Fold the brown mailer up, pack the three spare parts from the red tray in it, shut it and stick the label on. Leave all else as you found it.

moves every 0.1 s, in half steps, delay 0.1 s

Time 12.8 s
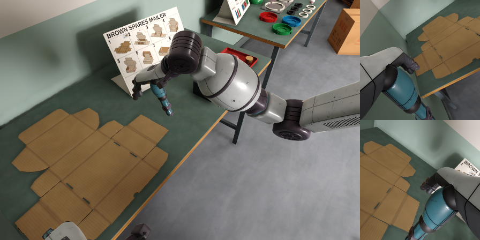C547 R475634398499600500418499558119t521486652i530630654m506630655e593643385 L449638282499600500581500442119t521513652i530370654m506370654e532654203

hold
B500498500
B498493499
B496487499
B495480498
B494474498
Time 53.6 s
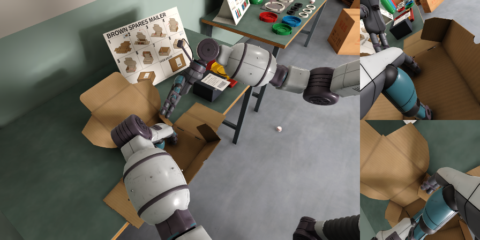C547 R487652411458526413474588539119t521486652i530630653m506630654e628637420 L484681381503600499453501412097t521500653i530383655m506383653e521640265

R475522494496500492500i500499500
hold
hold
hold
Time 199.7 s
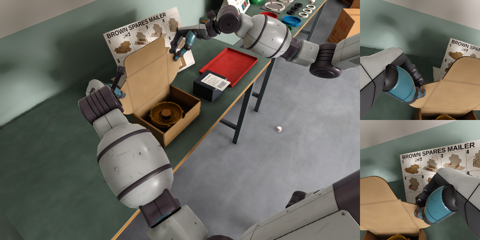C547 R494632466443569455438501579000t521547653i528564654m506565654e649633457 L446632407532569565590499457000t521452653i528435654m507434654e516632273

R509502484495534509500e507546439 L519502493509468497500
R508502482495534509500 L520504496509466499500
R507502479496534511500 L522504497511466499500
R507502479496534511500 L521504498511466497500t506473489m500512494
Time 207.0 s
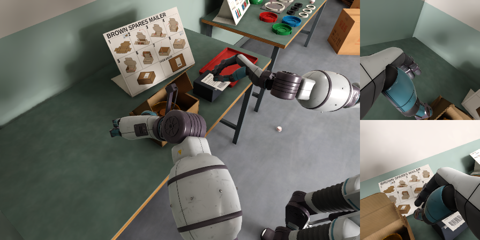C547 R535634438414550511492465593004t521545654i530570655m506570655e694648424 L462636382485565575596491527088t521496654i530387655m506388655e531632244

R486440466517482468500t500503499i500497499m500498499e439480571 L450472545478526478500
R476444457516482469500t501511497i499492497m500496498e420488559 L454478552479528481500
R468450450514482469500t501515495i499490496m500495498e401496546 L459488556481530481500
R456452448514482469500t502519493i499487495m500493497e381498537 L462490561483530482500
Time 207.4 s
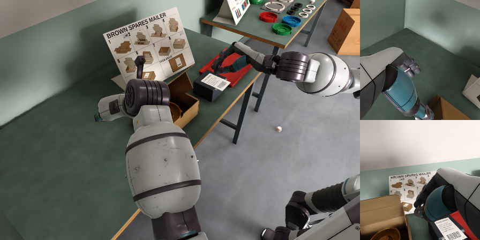C547 R533624432426566509473457586000t521550653i530565655m506565654e683644438 L453632390508577564597480512098t521501654i530383655m506383655e512621255

R451458449517482468500t502510496i500492497m500497499e371496530 L466496560483530482500
R445466449517482468500t501501499i501498499m500501500e365494522 L472506562483530480500
R442468450514482469500t501500500e360488516 L474506561485530481500
R440470451514482469500t500501499e360480512 L479510558488530479500
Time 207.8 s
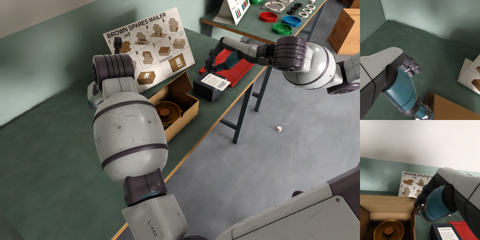C547 R525616422440580511454455577000t521552653i530565655m506562653e658644443 L447631401531581550594467495098t521501654i530383655m506383655e500615272

R439474453515482467500e362474506 L484516556488528479500
R436474452517482468500e363468502 L489518553488526477500
R436476452514482469500e367462497 L492522552488526477500
R433480453514484469500e372458493 L496530551489526475500
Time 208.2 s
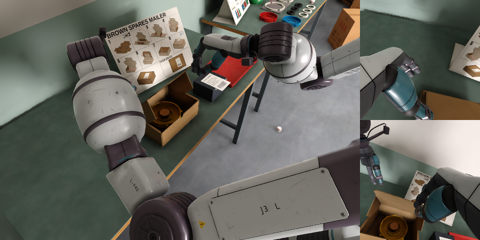C547 R513611412458589514436459565000t521550652i531565654m506563653e630639444 L445633412552578534585452480098t521501654i530383655m506383655e494609291

R434480456514484469500 L501532551489526475500
R450484465511488478500 L507534551490526474500
R478492483506492489500 L511538550490526474500
L520542548490524474500
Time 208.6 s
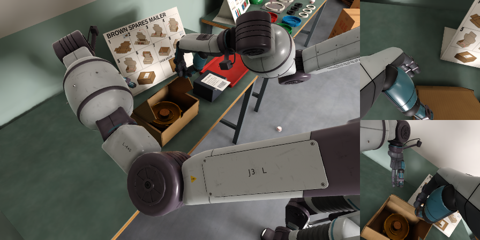C547 R502607404474594521422467554000t521550652i531565654m506563654e606631442 L445640421571568517570435470098t521501654i530383655m506383655e492603312

L530546550489524475500
L550556541490522480500
L568562530493518483500
Rt501503500 L557550512497510491500
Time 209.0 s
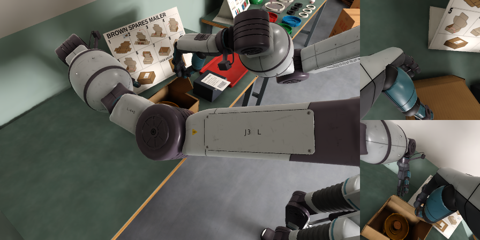C547 R502607403475595521421468553000t521550652i531565654m506563654e606630442 L452648431584554499550421464098t521501654i530383655m506383655e494595335

R499500497 L528524503499504497500
L503500499
hold
hold
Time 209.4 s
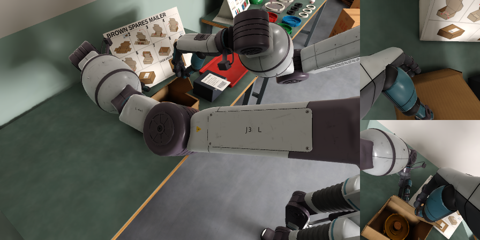C547 R501607403475594521421467553000t521551653i531565654m506563654e606630442 L459654432586550494545419463098t521501654i530383655m506383655e497598337

hold
hold
R500498500 L500498500
R501498498t500502499 L501496498
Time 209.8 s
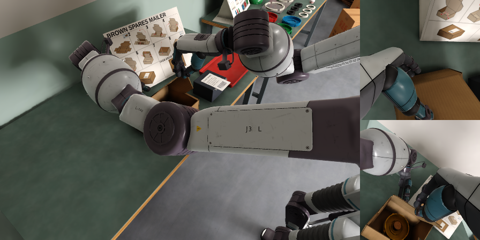C547 R501607403475595521421468553000t521551653i531565655m506563654e606630442 L459654432586550494545419463098t521501654i530383655m506383655e497598337

hold
hold
hold
R491512510 L510508501499500497500
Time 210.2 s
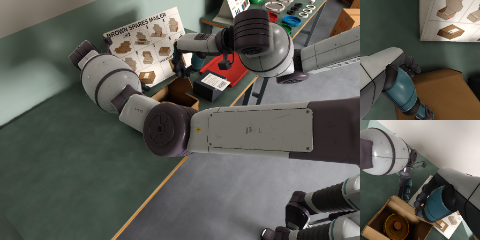C547 R501607403475595521421468553000t521551653i531565654m506563654e606630442 L459654432586551494545419463098t521501654i530383655m506383655e497599337

R484522518 L520512502
R478532522 L527518502497500497500
R481528521 L523514501497500497500
R482524517 L515510499497500497500
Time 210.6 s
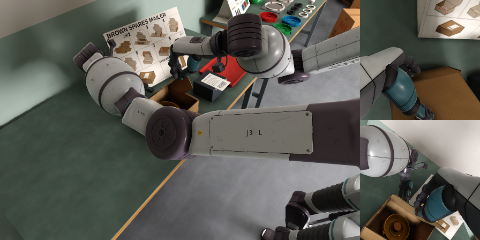C547 R498611406475595521421468553000t521551653i531565654m506563654e607631442 L463656432587549493544417465098t521501654i530383655m506383655e498601336

R488520513 L507506498497500497500
R489518509e509500505 L503504497
R492516506499500502500e509500505 L503502499499500497500
R503522499503500505500i499496499e518508504 L503502497
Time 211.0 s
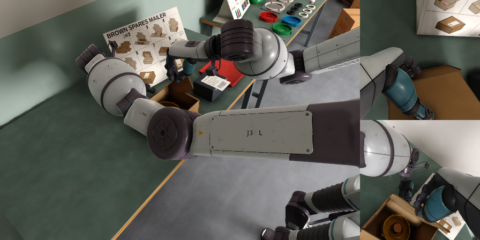C547 R495615409475595521421468553000t521551653i531565654m506563654e609632443 L465657432588548493543416466098t521501654i530383655m506382654e499602337

R514532490504500506500t501506499i499494499m500499500e530518499 L505502497502500501500
R519540485506500508500e537522497 L505504497503500503500m500502500
R517540487508500509500 L503504497503500503500
R517542487508500509500 L503504497503500503500m499504501
